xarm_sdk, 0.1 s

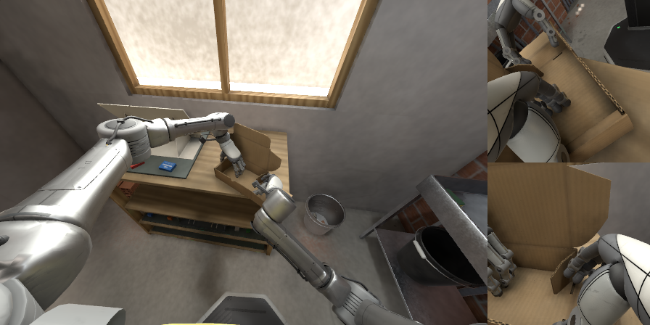R 570 -39 821, 39 50 -77, 81 -58 4, 63, tips 12 12 134, 24 91 136, 6 91 135, -11 91 131. L 684 108 808, 11 14 -99, 57 81 17, 99, tips 9 7 134, 25 -109 136, 7 -108 135, -11 -109 132. Base. Head 3 45. Camera 135 5 1395, 71 4 -71, 6 -100 0
right.set_servo_cartesian([569.8, -38.5, 821.0, 177.0, -39.1, 56.3])
right.set_gripper_position(516)
right.move_thumb(12.2, 11.6, 134.3)
right.move_index(24.2, 90.7, 135.5)
right.move_middle(6.5, 90.8, 135.1)
right.move_ring(-11.2, 91.2, 131.0)
left.set_servo_cartesian([683.6, 108.3, 808.4, 170.1, 0.5, 144.9])
left.set_gripper_position(813)
left.move_thumb(9.2, 6.8, 133.6)
left.move_index(25.0, -109.0, 135.5)
left.move_middle(6.5, -108.1, 135.4)
left.move_ring(-11.3, -109.5, 131.5)
base.move(0.0, 0.0, 0.0)
head.move(3.3, 44.7)

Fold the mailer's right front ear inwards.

right.set_servo_cartesian([591.0, -23.9, 819.1, 173.0, -39.0, 56.4])
right.move_thumb(11.8, 11.3, 134.2)
right.move_index(25.3, 89.6, 135.5)
right.move_ring(-11.3, 91.7, 131.0)
left.set_servo_cartesian([683.5, 108.8, 801.5, 168.8, 0.1, 144.9])
left.set_gripper_position(845)
left.move_thumb(9.5, 6.9, 133.6)
left.move_index(25.0, -109.5, 135.5)
left.move_middle(5.5, -115.6, 135.7)
left.move_ring(-11.3, -110.1, 131.4)
